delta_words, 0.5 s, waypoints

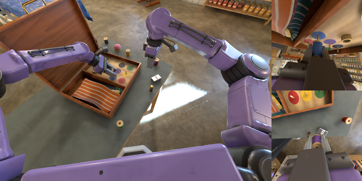R 82 421 438, 0 100 0, 41 0 91, 30. L -132 515 459, 63 77 8, -10 -2 100, 31. Base. Camera 583, 0 84 54, 100 0 0

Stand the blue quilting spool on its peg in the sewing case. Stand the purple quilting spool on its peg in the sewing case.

R away 1 close 5 L down 11 tipaway 0 close 4
